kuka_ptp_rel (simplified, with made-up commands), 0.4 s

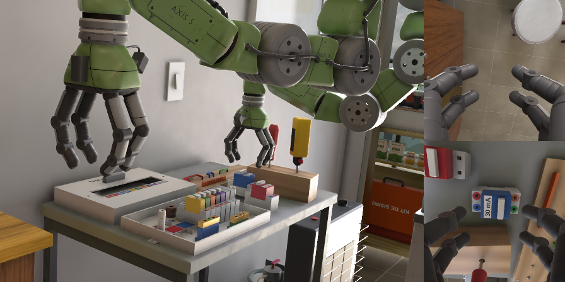R joints -5 -5 34 82 123 143 122, 474 -160 945, -1 -1 -100, 99 12 -1, 64, tips 18 -40 147, 18 40 147, -18 40 146, -18 -40 146. L joints 74 1 81 35 108 162 40, 207 643 1125, 0 0 -100, -99 -11 0, 39, tips 18 28 146, 18 -27 146, -18 -27 146, -18 28 147. Torso joints 837. Base. Camera -324 1145 1313, 57 -80 -21, -80 -59 8

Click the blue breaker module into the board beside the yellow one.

R: PTP_REL {A1 1.06, A2 0.70, A3 -1.98, A4 0.63, A5 1.54, A6 -1.77, A7 4.23}
R: GRIP(64.5)
L: GRIP(38.4)
